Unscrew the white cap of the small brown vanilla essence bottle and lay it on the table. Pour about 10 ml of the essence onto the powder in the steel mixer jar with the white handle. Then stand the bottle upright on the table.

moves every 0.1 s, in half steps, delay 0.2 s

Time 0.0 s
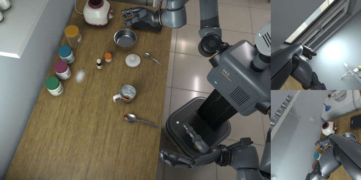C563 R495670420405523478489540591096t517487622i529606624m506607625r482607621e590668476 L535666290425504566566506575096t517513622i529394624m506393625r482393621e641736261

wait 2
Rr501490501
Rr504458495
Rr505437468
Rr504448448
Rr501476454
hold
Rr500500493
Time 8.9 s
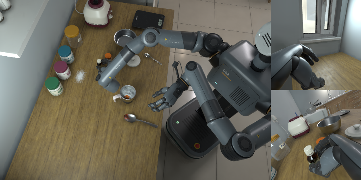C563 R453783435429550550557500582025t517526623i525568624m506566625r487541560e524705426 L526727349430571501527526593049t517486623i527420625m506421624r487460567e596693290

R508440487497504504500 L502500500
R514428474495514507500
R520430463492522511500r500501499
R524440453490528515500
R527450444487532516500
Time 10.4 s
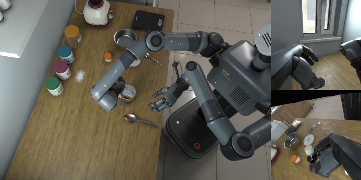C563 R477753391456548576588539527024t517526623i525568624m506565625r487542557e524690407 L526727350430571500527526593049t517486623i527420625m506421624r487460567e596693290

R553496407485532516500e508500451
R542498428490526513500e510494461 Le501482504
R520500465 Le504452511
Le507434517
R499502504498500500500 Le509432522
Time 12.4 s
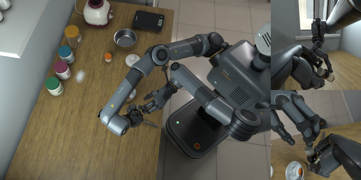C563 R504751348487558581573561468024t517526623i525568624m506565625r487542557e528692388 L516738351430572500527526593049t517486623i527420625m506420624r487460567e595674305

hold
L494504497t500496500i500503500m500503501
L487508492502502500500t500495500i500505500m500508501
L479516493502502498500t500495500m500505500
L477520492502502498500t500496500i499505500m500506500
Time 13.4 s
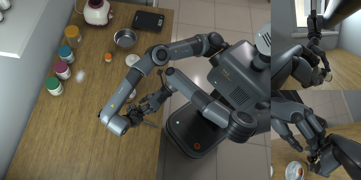C563 R504751348487558581573561468024t517526623i525568624m506565625r487542557e528692388 L511743349432573504530523593033t517479624i526429625m506430625r487460567e594678304

Lt501495499i500504499m500503499r500500499
Lt501486497i499508499m500507498r500500498
Lt500497500i500504500m500505500r500499500
Lt499499501i500503501m500503501r500500501
Lt499506502i500503501m500498501
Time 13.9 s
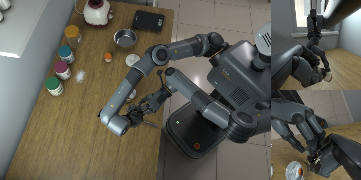C563 R504751348487558581573561468024t517526623i525568624m506565625r487542557e528692388 L511743349432573504530523593018t517469622i525436624m506435623r487460565e594678304

Lt500504501i500504500
R500498500 Li499506500
Lt500496499i500502499m500502499
Lt501482495i499508497m500509497r500500498
Lt503470490i499513495m500514495r500500497
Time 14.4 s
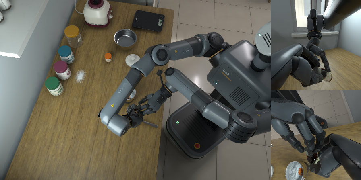C563 R504751348487558581573561468024t517526623i525568624m506565625r487542557e528692388 L511743349431573504530523593022t517475624i525440625m506433625r487460567e594678304

Lt504471489i499516494m500513495
Lt502480493i499512496m500510496r500500497
Lm500511495r500500497
hold
Lr500500497
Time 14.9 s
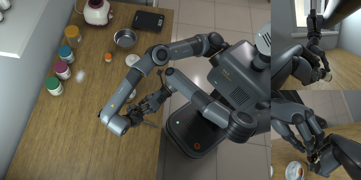C563 R504751348487558581573561468024t517526623i526569624m506565625r487542557e528692388 L511743349431573504530523593012t517467623i525442624m506436624r487460562e594678304

Rt503530489m500481491r500501499
hold
L502500500502498500500r500499498
R500498502498502500500 L502500500504496501500
R500498502494506499500 L500500500504494499500
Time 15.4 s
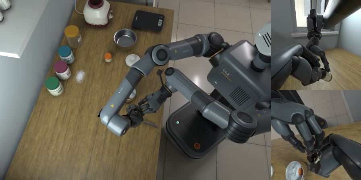C563 R504751348487558581573561468024t517526623i526569624m506565624r486543556e528692388 L511743349431573504529523593012t517468623i525442624m506437624r487459559e594678304

R498498502492508499500 L500500500506492499500r500499499
R498498502492510501500 L502500500508492499500t502477491i499513495m500513495r500499499
R500498502490510500500 L502500500510490500500t503474489i499514494m500514494r500499499
R500498502490510500500 L502500500510490500500t505471487i499515493m500516492r500499499
R498498502490510498500 L502500500508490499500
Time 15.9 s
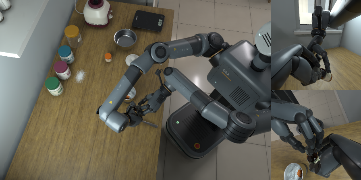C563 R504751348492562578570559460024t517526623i526569624m506565625r486543556e527691391 L511743349432573504524517596012t515468623i524443624m506436624r487458557e593679304

R498498502490510498500 L502500500508490499500t507470487i499515494m500519492
R498498502490510500500 L502500500510490500500
R498498502490510500500 L502498500510490500500
R498498500490510498500 L502498500510490500500
R498498502490510498500 L502500500510490500500t510469487i499512495m500519491
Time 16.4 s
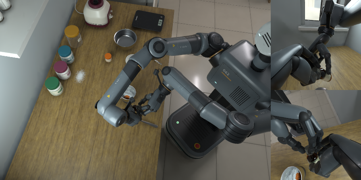C563 R504751348498569573566556449024t517527623i526569624m506565625r486543556e526690396 L511743349431573504515509598010t513468622i524445623m506436625r486457556e592681305

R498498502488510500500 L502500498510490500500
R498498502488510500500t501530489i499484495 L502500500510490500500t510468486i499512495m500521490
R498498502490510498500 L502498500508490499500
R498498502490510498500 L502498500508490499500
R498498502490510500500 L502500500510490500500t509468486i499510496m500522489
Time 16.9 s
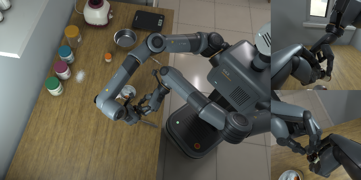C563 R504750348504575566561551439024t517527623i526569624m506566625r486543556e525690402 L510743349431573504506501600008t514467622i524448623m506436625r486457556e592682305

R498500502490510500500 L504500501510490500500
hold
Lt509467486m500523489
Lt504473488i499507497m500524489
Lt501474487i499509496m500516493
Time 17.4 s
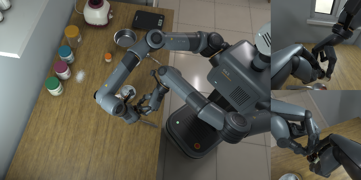C563 R504751348508579561557547433024t517527623i526570625m506566625r486543556e524690407 L510743349431573503499495600000t520461622i523454621m506437624r486457556e591684305

L502498502i499513494
R500498498t505531488i499488496 L504492501t502484493i499509496m500501501r500501502
L509486497t501499500i500499500m500494504r500502506
L515484496t500514503i501489501m500484505r500501506
L518484499t499521503i501487501m500479504r500501506
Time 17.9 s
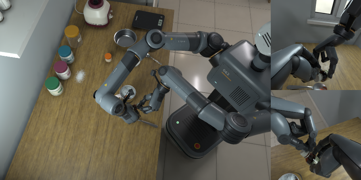C563 R503750348508579561557546432024t515526623i525567624m506565624r486543556e524690407 L512741349431573504499494600000t517457621i524447624m506451620r487458559e592683304

L514488500494502501500t499524502i502483501m500478503r500501505
L510494502488506502500t500518501i502483501m500484501r500501504
L507500505481512505500t500510500
L509500507477514506500i501493500
L508502511474514508500
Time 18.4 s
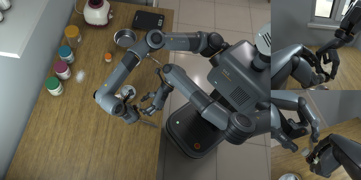C563 R503750348508579561557546432024t515526623i525567624m506565624r486543556e524690407 L515739349430571501504503600042t517483624i526425625m506423625r487460566e593680304

Rt506531488 L510506512474514508500
L510506512475514506500
L508506511475514506500
L507504509481512505500
L505502507487508504500
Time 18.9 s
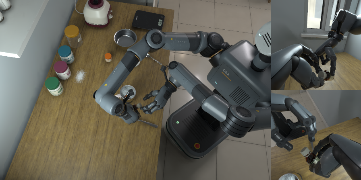C563 R503750348508579561557546432024t516526623i525568624m506565624r486543556e524690407 L517740352426567495515524596046t517484624i526422625m506422625r487460567e593677309

hold
hold
L500500498500500500500
hold
L500502500t500495500i500503500m500503500
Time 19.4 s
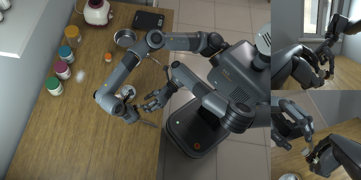C563 R503750348508579561557546432024t516526623i525568624m506565624r486543556e524690407 L518740353424564493519532593046t517484624i526422625m506422625r487460567e592675312

L496506501498498502500t500493500i499505500m500505500
L491514503495496503500i499506500m500505500
L486522502493494507500t500496500i499505500m500505500
L480524501493492509500t501492499i500505499m500504499r500500499
L480520501493492509500t500499500i500502500m500502500r500500501e486536526
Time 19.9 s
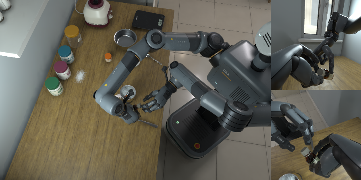C563 R503750348508579561557546432024t516526623i525568624m506565624r486543556e524690407 L516742353423563490517535592034t517478624i526427625m506427625r487460567e591677314

L486512500495494505500r500500501e490532513
L494506499497496504500e495518503
hold
Lr500500499
Lt500497500i500504500m500503500
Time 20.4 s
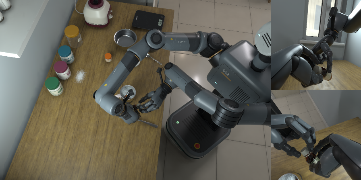C563 R503750348508579561557546432024t516526623i525568624m506565624r486543556e524690407 L512746352420558483510540591030t517476624i526430625m506430625r487460567e589684319

Lt500495500i499506500m500505500
Lt500495500i499506500m500505500
Lt500495500i499506500m500505500
Lt500496500i499506500m500505500
Lt500498500i500502500m500505500
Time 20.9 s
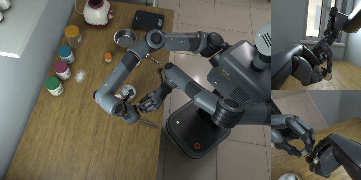C563 R503750348508579561557546432024t516526623i525568624m506565624r486543556e524690407 L512746352420558483510540591020t517472624i525436625m506434625r487460566e588684319

Lt500501500i500501499m500506500
Lt501492498i499507498m500503499
Lt502479493i499513496m500507496r500500498
Lt503472490i499515495m500510494r500500497
Lt503474491r500500497
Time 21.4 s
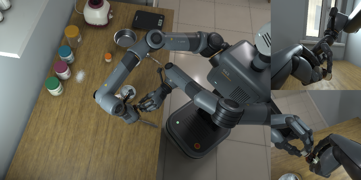C563 R503750348508579561557546432024t516526623i525568624m506565624r486543556e524690407 L512746352420558483510540591015t517470624i525439625m506439625r487460566e588684319

Li499515495m500511495r500500497
Lt503476491r500500497
Lr500500497
hold
Rt505530489i499486496 Lr500500497
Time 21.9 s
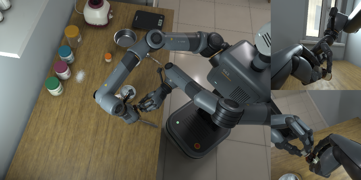C563 R503750348508579561557546432024t517526623i525568624m506565624r486543556e524690407 L512746352420558483510540591013t517469623i525439625m506439624r487460561e588684319

hold
Rt504524493i499490498m500486494
Rt501508498i500497499m500495498 Lr500499499
Rt499500500i500501500m500501500
Rt499499500i500501500m500502500
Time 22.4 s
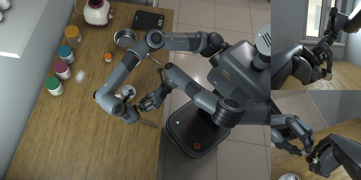C563 R503750348508579561557546432025t518525623i525568624m506565624r486543556e524690407 L512746352420558483510540591013t517468623i525439625m506439624r487459558e588684319

Rt499499500i500502500m500502500 Lr500499499
Rt500498500i500502500m500502500
Rt500497500i500503500m500503500
hold
Ri500501500
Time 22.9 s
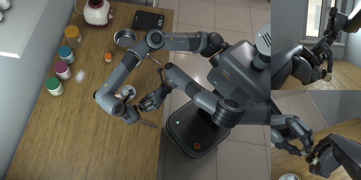C563 R503750348508579561557546432031t517523623i526572624m506569625r486543556e524690407 L512746352420558483510540591013t517468623i525439625m506439624r487458557e588684319

R504502503495496507500i500498500
R505502505490492515500i500497500
R507500507487488516500i500496500e505474535
R505500507490490515500
R503500505494494509500
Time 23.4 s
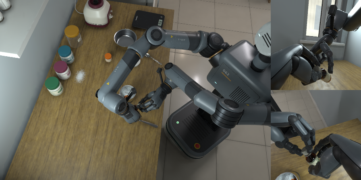C563 R504751349499583556557547432033t517521623i526571624m506570625r486543556e525687412 L512746352420558483510540591013t517468623i525439625m506439624r487458557e588684319

R500500502497498504500i500497500
R500500500i500497499
Rt500503500i500501500m500497500r501497511
Rt500505500m500495500
Rm500495500
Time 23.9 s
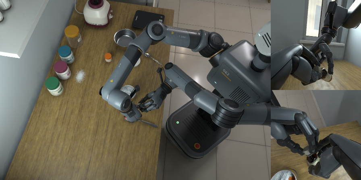C563 R504751349493584553556547432032t517521623i526570624m506570625r486543556e525685414 L512746352420558483510540591013t517468623i525439625m506439624r487458557e588684319

Rt500504500m500499500
Rt501506499i500497500m500496499r500500499
Rt502519495i499491498m500490496r500500497
Rt503530489i499484496m500483493
Rt503532487i499484495m500483492r500500497
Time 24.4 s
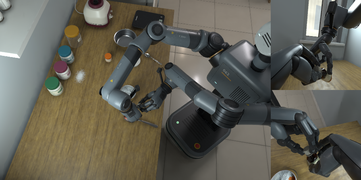C563 R504751349494584553556547432026t517526623i526570625m506567625r487540566e525685414 L512746352420558483510540591013t517468623i525439625m506439624r487458557e588684319

Rt504532487i499483495m500482492r500500497
Rr500500497
Rr500500497
Rr500500497
hold
